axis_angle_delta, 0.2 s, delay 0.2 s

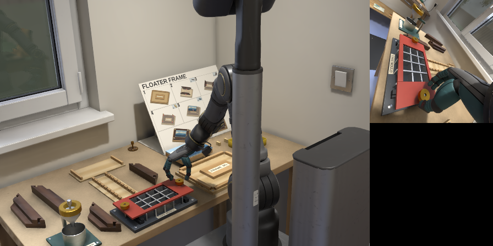R 424 -56 74, 0 0 -100, 72 69 0, 36, tips 12 14 105, 17 63 105, 3 64 105. Base. Camera -564 708 749, 72 -58 -36, -64 -77 -4

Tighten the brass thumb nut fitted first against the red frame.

position: 0.0 0.0 -1.2; rotation: -0.01 -0.01 1.00 9.9; gripper: 3.5; thumb: 0.0 0.2 0.0; index: 0.0 -0.1 0.0; middle: 0.0 -0.2 0.0
base: 0.0 0.0 0.0
